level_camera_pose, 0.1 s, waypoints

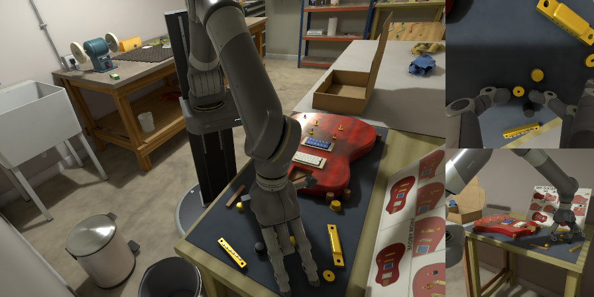R 60 516 354, 1 100 -1, 26 -1 -96, 33, tips 0 -29 158, 30 124 157, 0 27 160, -30 125 157. Base. Camera 1386, -7 58 81, 99 11 0
R515629339501600499526499404033t500500500i500500500m500500500r500500500 B500500500

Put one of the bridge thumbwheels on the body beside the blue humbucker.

R515629339501600500527499404032t500500499i500501500r500499500
